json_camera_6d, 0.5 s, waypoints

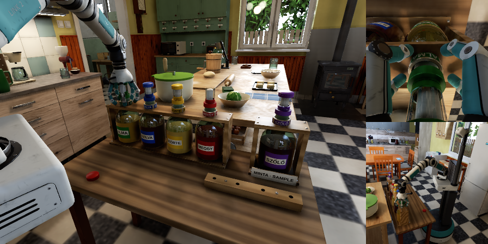R -278 -106 945, 4 91 42, -21 -40 89, 78, tips 0 -47 147, 45 -15 147, 27 38 146, -28 38 146, -44 -15 146. Base. Camera 491, -3 -92 -40
{"arm": {"position": [-0.278, -0.106, 0.945], "rotation": [-0.977, 0.120, -0.177, -0.210, -0.401, 0.892], "gripper": 0.078, "thumb": [0.000, -0.047, 0.147], "index": [0.045, -0.015, 0.147], "middle": [0.027, 0.038, 0.146], "ring": [-0.028, 0.038, 0.146], "little": [-0.044, -0.015, 0.146]}, "base": [0.000, 0.000, 0.000]}

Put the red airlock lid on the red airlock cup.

{"arm": {"position": [-0.278, -0.120, 0.937], "rotation": [-0.977, 0.115, -0.179, -0.209, -0.383, 0.900], "gripper": 0.079, "thumb": [0.000, -0.048, 0.146], "index": [0.045, -0.015, 0.147], "middle": [0.027, 0.038, 0.146], "ring": [-0.028, 0.038, 0.146], "little": [-0.044, -0.015, 0.146]}, "base": [0.000, 0.000, 0.000]}
